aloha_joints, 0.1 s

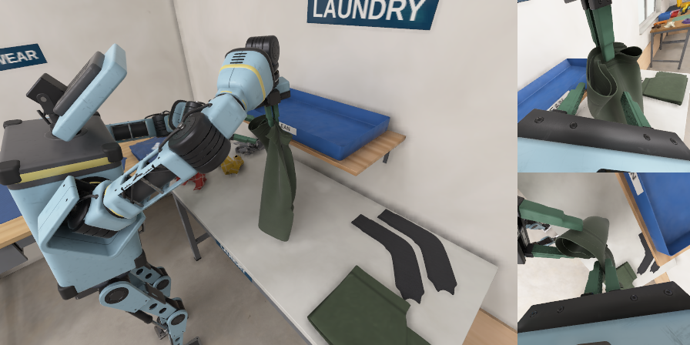R joints 138 34 -105 63 -68 102 -44, 537 -293 521, 15 1 -99, 94 -30 14, 7. L joints 92 -6 -65 88 29 -60 15, 509 -232 477, 68 -68 -27, -70 -50 -52, 65. Torso joints 511. Base. Camera 80 -851 860, 46 66 -59, 80 -60 -6
[1.608, -0.106, -1.131, 1.529, 0.506, -1.047, 0.268, 0.59, 2.401, 0.585, -1.838, 1.100, -1.195, 1.788, -0.765, 0.06, 0.511, 0.000, 0.000, 0.000]

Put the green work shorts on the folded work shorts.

[1.607, -0.105, -1.131, 1.529, 0.506, -1.046, 0.269, 0.59, 2.401, 0.585, -1.838, 1.098, -1.194, 1.789, -0.765, 0.05, 0.511, 0.000, 0.000, 0.000]
